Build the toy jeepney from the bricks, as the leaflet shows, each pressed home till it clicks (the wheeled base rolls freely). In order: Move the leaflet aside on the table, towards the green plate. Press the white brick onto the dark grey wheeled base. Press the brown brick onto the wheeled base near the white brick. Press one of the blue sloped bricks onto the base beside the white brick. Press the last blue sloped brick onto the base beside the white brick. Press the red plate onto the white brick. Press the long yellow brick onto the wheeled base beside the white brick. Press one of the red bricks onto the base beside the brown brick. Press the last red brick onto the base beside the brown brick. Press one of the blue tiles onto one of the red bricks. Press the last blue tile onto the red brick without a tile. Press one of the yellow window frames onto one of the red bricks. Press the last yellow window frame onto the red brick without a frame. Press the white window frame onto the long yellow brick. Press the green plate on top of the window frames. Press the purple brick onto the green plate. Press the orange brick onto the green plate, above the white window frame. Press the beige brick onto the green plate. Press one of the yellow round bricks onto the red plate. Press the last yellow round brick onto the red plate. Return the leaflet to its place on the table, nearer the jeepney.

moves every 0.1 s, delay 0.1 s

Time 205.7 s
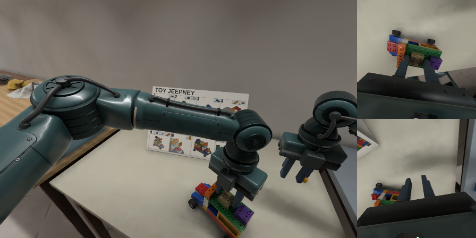C532 R582595313500600500587500451035e630545257 L530593301500600499566500425037e456528299

R541520522500517500500 L456490498e456488502
R540519522500517500500 L444499498500500500500
R541519522501518500500 L443501498
R541520522501518499500 L443501498
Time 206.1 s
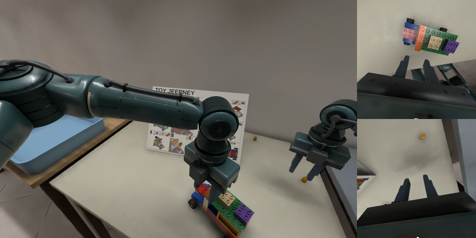C532 R599603323500600499572500431035e631547255 L509591300500600500566500425037e435524299

R541520522500517499500 L443501498e445499489
R540519522500516499500 L443501497e444498484
R538518520501513500500 L443501497
R524511513501508500500 L443501498
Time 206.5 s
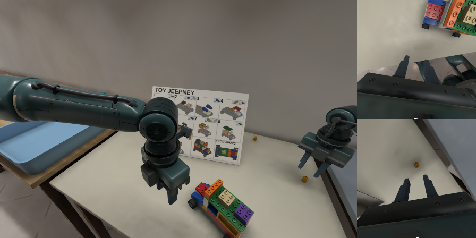C532 R616611332500600499554499416035e630548259 L485591299500600500566500425037e411524293

R508504505 L443501498
L443501498
L444501498e452506462
L444501498e454507457
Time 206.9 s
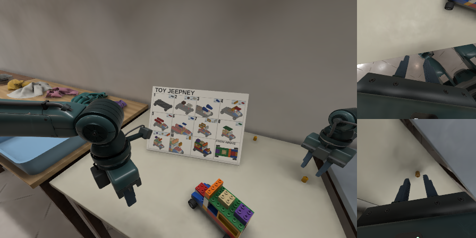C532 R618612333500600500552500415035e630548259 L461591298500600500566500425037e389528279

R500500500 L445500498501500500500e460510454
L444500498
L444500498
L444500498
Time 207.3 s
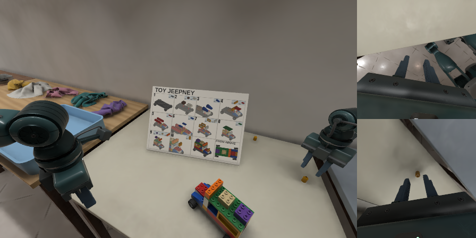C532 R618612333500600500552500415035e630548259 L437591297501600500566500425037e373534258

L444500499
L443500499
L447501499
L467501499
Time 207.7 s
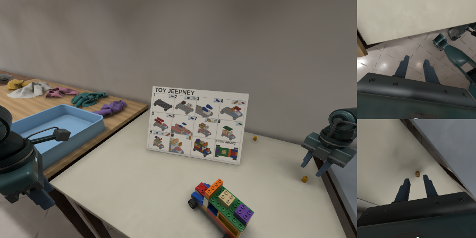C532 R618612333500600500552500415035e630548259 L412591295501600500566499425037e366541238

L488500500
hold
hold
hold
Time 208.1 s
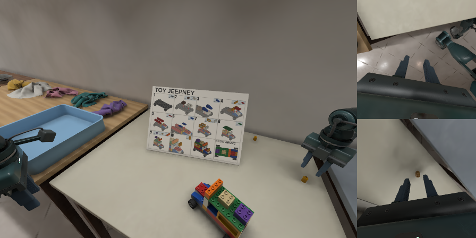C532 R618612333500600500552500415035e630548259 L410591295500600500566500425037e365542236

hold
hold
hold
hold
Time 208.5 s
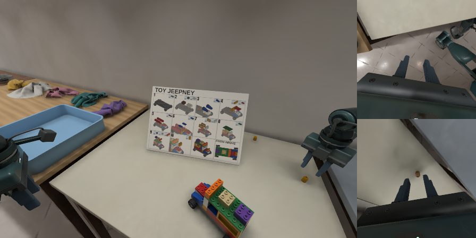C532 R618612333500600500552500415035e630548259 L410591295500600500566500425037e365541236

R500512497
R499524495
R499528496
R499524499
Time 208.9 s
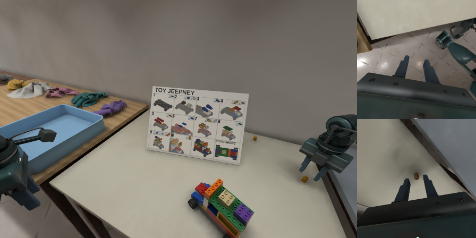C532 R618620332500600500552500415035e630549259 L410591295500600500566500425037e365541236

R500516500
R501508500
R500502500
hold
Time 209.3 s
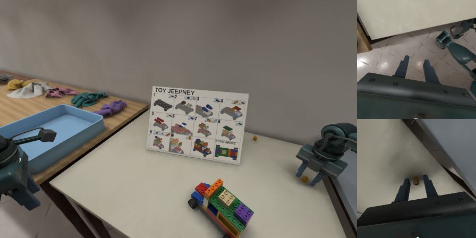C532 R618625332500600500552500415035e629550260 L410591295500600500566500425037e365541236

R500500500500500499466
hold
R500500500500500500500
hold
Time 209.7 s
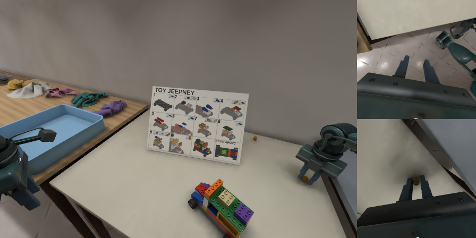C532 R618625332501600500552499415015e629550260 L410591295500600500566500425037e365541236

hold
hold
hold
hold
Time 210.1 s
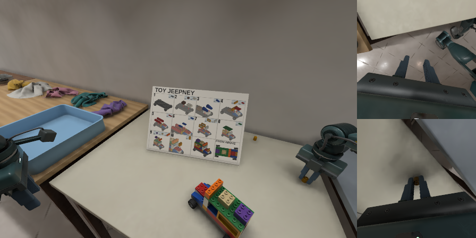C532 R618625332500600500552500415014e629550260 L410591295500600500566500425037e365541236

R486486505500499500500
R472473510
R459473515500498500500
R453483517500498500500e490496526
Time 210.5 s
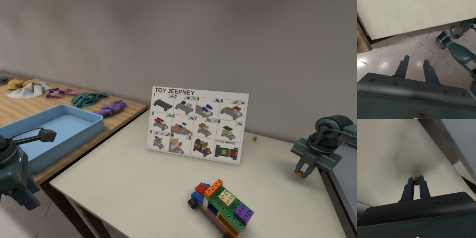C532 R608616335500600500553500415014e628550264 L410591295500600500566500425037e365541236

R450489518500498500500e486496531
R449489518500498500500
R449491518500497501500
R449491519
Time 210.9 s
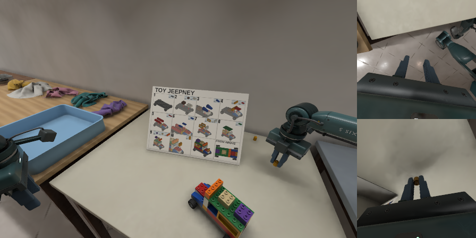C532 R583612344500600500557500418014e621549277 L410591295500600500566500425037e365541236

R449491518500498501500
R448491517500498500500
R448492514500498500500
R448491511500498500500e471494529
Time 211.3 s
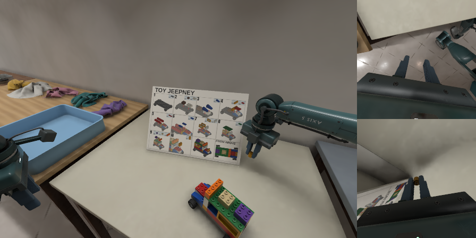C532 R561608350500600499559500419014e610548291 L410591295500600500566500425037e365541236

R447491506500498500500
R446491501500498500500
R448491493500498501500
R451491484500498501500
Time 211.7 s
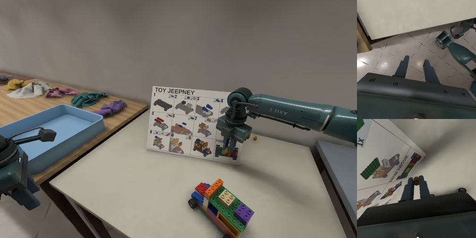C532 R542604350500600499561500421014e598546300 L410591295500600500566500425037e365541236

R457492471500497500500
R464494462
R470495456500498501500
R474498453500498501500
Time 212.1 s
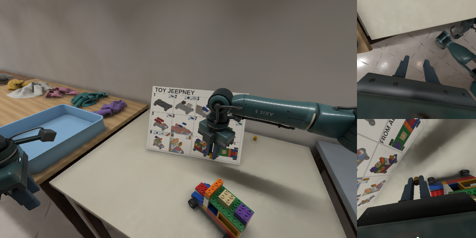C532 R525602335499600500564500423014e594545303 L410591295500600500566500425037e365541236

R478506456499498500500
R481513463499498500500
R488510478
R496504492
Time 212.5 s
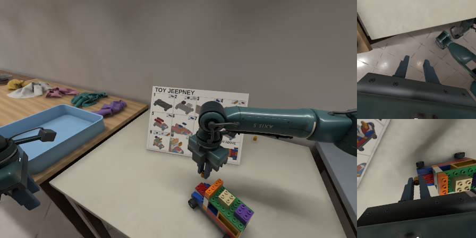C532 R518605320499600499566500424014e592547304 L410591295500600500566500425037e365541236

hold
hold
R500500500
hold
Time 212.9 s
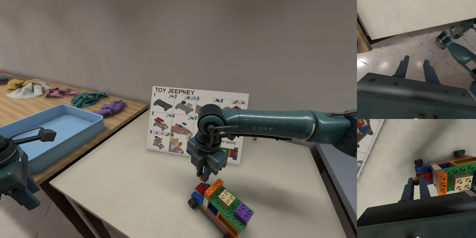C532 R518605319499600499566500424014e592547304 L410591295500600500566500425037e365541236

R500501498
R501504495
R501506494500501500500
R501507496e502500499
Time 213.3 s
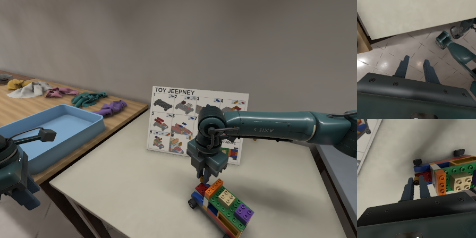C532 R518606318499600499565500424014e592548304 L410591295500600500566500425037e365541236

R500506499
R500505500
hold
hold
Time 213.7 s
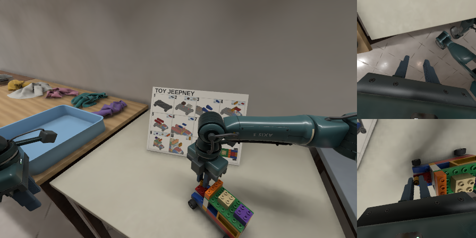C532 R518609317499600499565500424014e592549304 L410592295500600500566500425037e365542236

hold
hold
R500501500
R500502500
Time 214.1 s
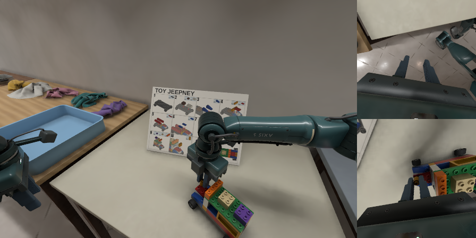C532 R518609317499600499565500424014e592549304 L410592295500600500566500425037e365542236

R500504500
R500508500
R500511500
R501509500
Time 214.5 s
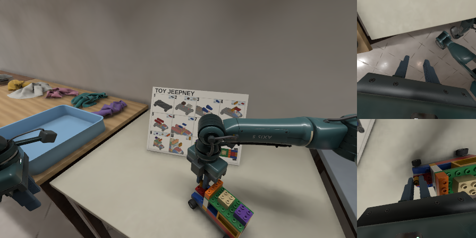C532 R518611318499600499565500424014e592550304 L410592296500600500566500425037e365542236

hold
R501504499
R501500499
R501499499
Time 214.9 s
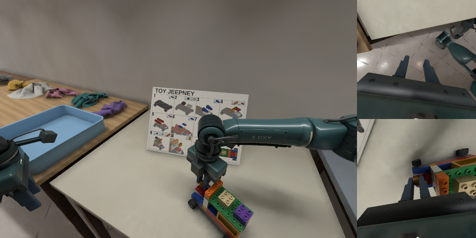C532 R518611317499600499565500424014e592550304 L410592295500600500566500425037e365542236

R500499500
hold
hold
R500499500
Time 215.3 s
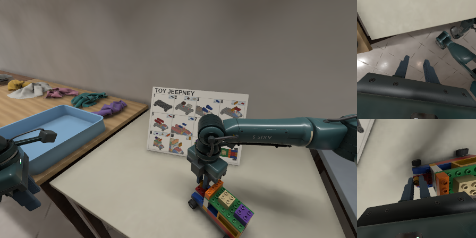C532 R518611317499600499565500424014e592550304 L410592295500600500566500425037e365542236

hold
hold
R500500500500500500510
R500500500500500500507
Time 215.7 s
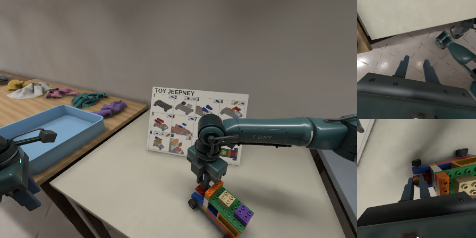C532 R518611317499600499565500424018e592550304 L410592295500600500566500425037e365542236

hold
hold
hold
hold
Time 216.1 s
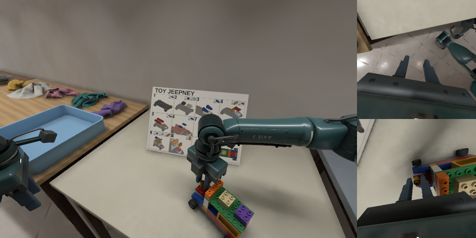C532 R518611317499600499565500424021e592550304 L410592295500600500566500425037e365542236

R500481500
R501462501500499500500
R506452506502496498500
R514454512503492496513
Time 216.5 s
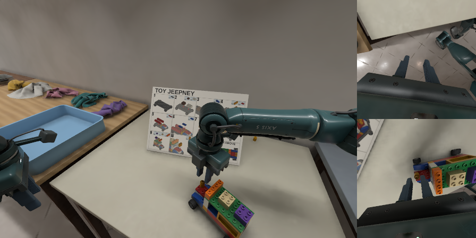C532 R519598318500600500567500426021e593544303 L410592295500600500566500425037e365542236

R526463523504490495500
R536474532505490494500
R541482537506490495500
R542486538506490495500
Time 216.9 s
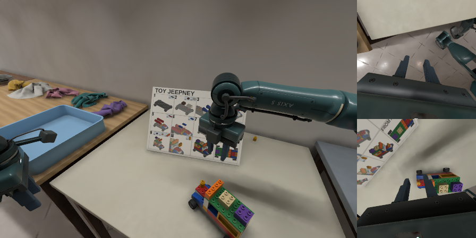C532 R533585331507599508577500436034e599538299 L410592295500600500566500425037e365542236

R543488539506490495500e516494487
R543489539506490495500e514494488
R542489539506490496500
R542490539506489496500
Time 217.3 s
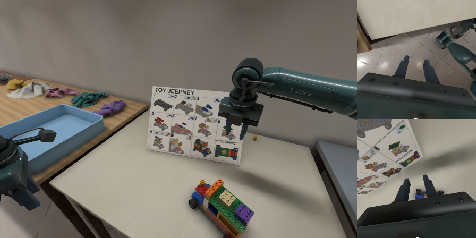C532 R551580348511598518586500448034e605536294 L410591295500600500566500425037e365541236

R543491539507489496500
R542492539507490496500
R542493540507490497500
R541494540507489497500
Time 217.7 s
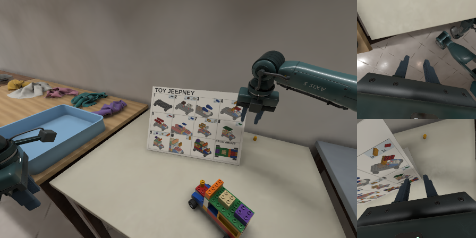C532 R569577365512595529592500462034e609536291 L410592295500600500566500425037e365542236

R542497540508489497500
R542500540508490498500
R541506539508490498500
R538512538508490498500
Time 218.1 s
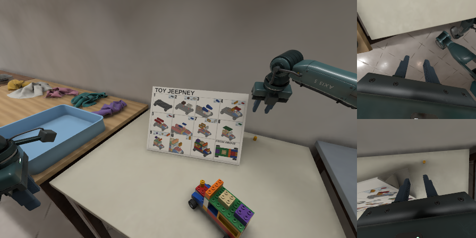C532 R586576382510591540597500476034e609538291 L410592295500600500566500425037e365542236

R533525534508489498500
R526537528508489499500
R515548518508490499500
R506554510508490499500e507522493
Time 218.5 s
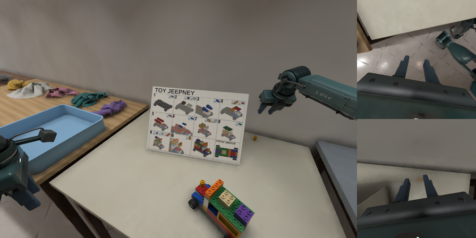C532 R598591393505586551600500491034e610546291 L410591295500600500566500425037e365542236

R500557505507490500500e506521493
R499553502506492500500
R498534500504495500500
R498512500
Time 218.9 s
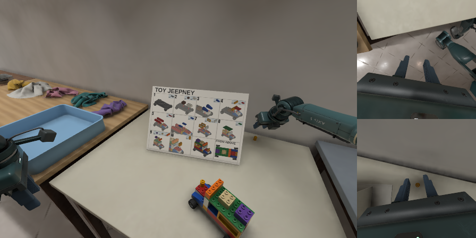C532 R598611394499581558600500503034e611554289 L410591295500600500566500425037e365541236

hold
hold
R498512497
R496524495
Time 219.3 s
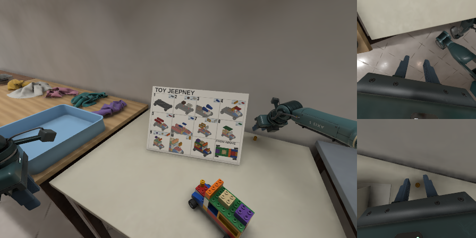C532 R598612394498581559600500503034e612554289 L410591295500600500566500425037e365541236

R497529496
R498524499
R500516499
R500508500
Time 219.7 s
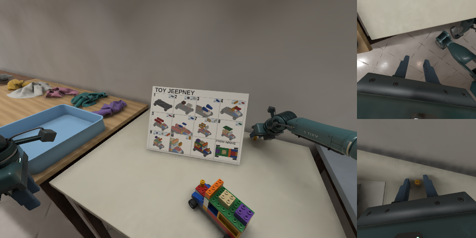C532 R597623393498581559600500503034e611558289 L410591295500600500566500425037e365541236

R500502500
hold
R501500500500500500466
hold
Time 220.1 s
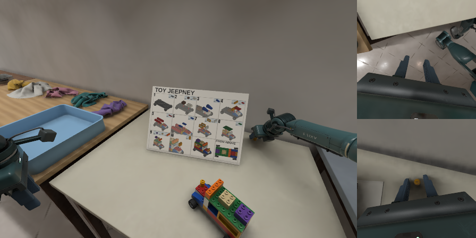C532 R597623393498581559600500503032e610559289 L410591295500600500566500425037e365541236

R500500500
hold
hold
hold
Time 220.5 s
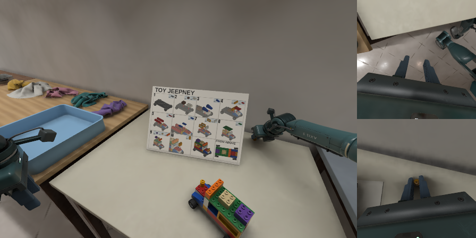C532 R597623393498581559600500503015e610559289 L410591295500600500566500425037e365541236

hold
hold
R499477500500492500500
R497454499500484500500
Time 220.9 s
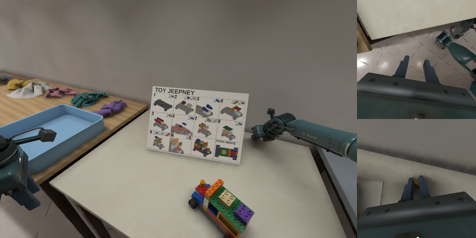C532 R597620393496581558600500507014e611557288 L410591295500600500566500425037e365541236

R495442497500478500500
R491445495500476500500
R485448490500476501500
R478453483500476500500
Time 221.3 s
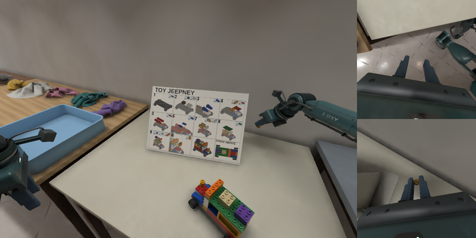C532 R593597390477581554592500539014e614551286 L410591295500600500566500425037e365541236

R470461475500475500500
R463470469500475500500
R459479465500476500500
R458485462499476500500
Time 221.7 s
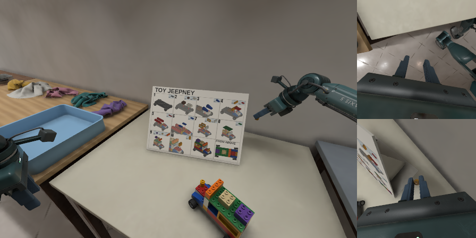C532 R579583378460581544573499569014e618548282 L410591295500600500566500425037e365541236

R457489461499475501500e506496493
R456492461499475501500
R455495460499476500500
R456497460500476500500
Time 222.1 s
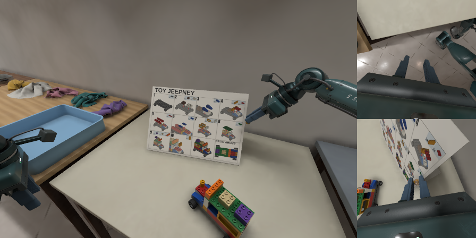C532 R560579361447581526544500590014e620547279 L410591295500600500566500425037e365541236

R457498460500476501500
R457498460499476501500
R457499459499476500500
R457500459499475500500
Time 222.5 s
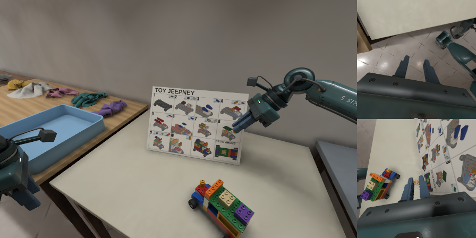C532 R542577344441580506510500599014e619548281 L410591295500600500566500425037e365541236

R458502459500475500500e491498513
R459503460500476500500e487500515
R460506461499476500500e486503517
R461511462499476501500 Le500498499
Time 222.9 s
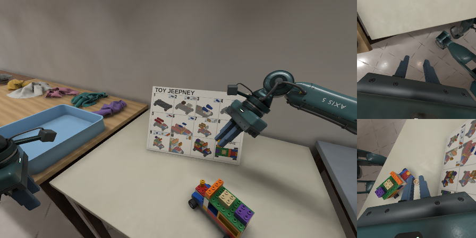C532 R523579324443580482470500595014e613548288 L410591295500600500566500425037e365541236

R465522465499476501500
R473533471500476500500
R485545482500478500500
R495548492500482500500
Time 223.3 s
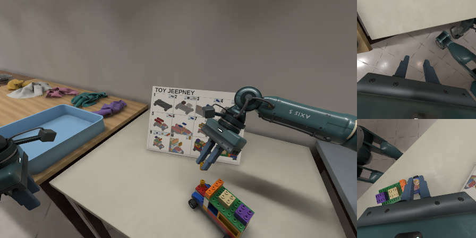C532 R514592314451580465443500582014e605554295 L411591295500600500566500425037e365541236

R500533497500489500500
hold
R501501501
hold
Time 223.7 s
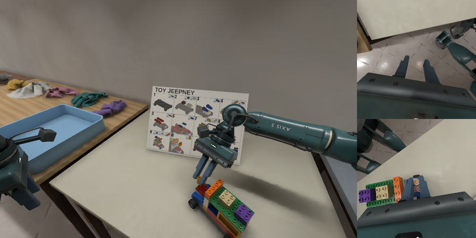C532 R513600313454580461435500576014e603558296 L410591295500600500566500425037e365541236

hold
R500503500501500498500
R500507500502501497500
R500514500
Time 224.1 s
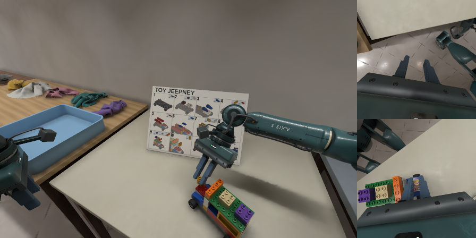C532 R513602313456582463435500576014e603558296 L410591295500600500566500425037e365541236

R501517500501500499500
R500513500
R500506500
hold
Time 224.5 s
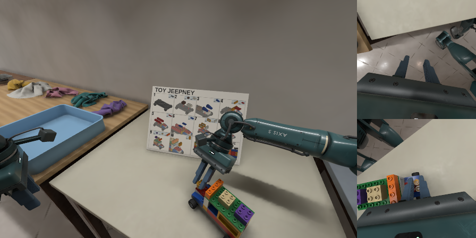C532 R514607313457582463435500576014e602560296 L410591295500600500566500425037e365541236

hold
hold
R500500501
R500501501
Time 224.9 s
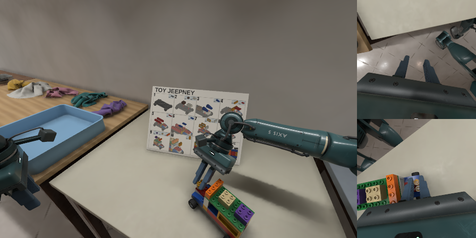C532 R514607314457582463435500576014e602560296 L410591295500600500566500425037e365541236

R500502500
R500505500
R501509500
R501511500
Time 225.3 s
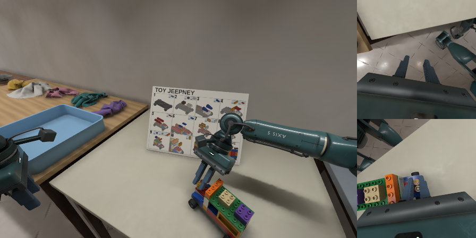C532 R514608314456582463435500576015e602560296 L410591295500600500566500425037e365541236

R501510500
hold
R501506499
R501502499
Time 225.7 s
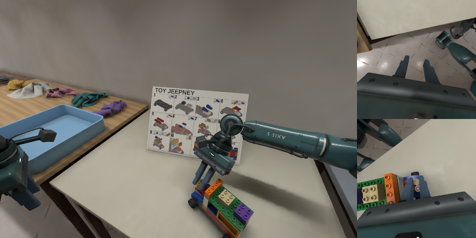C532 R514608314456581463435500576014e602561296 L410591296500600500566500425037e365541236

R501501499
hold
hold
hold
